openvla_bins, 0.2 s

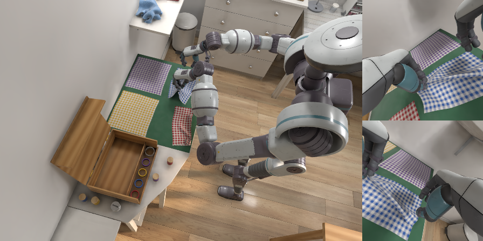R 48 -366 1625, -10 49 87, -95 -30 6, 29, tips 21 31 153, 30 80 155, 6 80 155. L -2 -216 1536, -9 48 87, 95 30 -7, 0, tips 21 -48 154, 29 -65 155, 6 -59 154. Base. Camera 1328, 9 -48 -87

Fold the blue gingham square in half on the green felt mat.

131 134 131 128 130 132 86 128 128 128 128 128 128 128 134 128 128 130 130 127 131 133 0 128 128 128 128 128 128 128 128 128 128 128 128
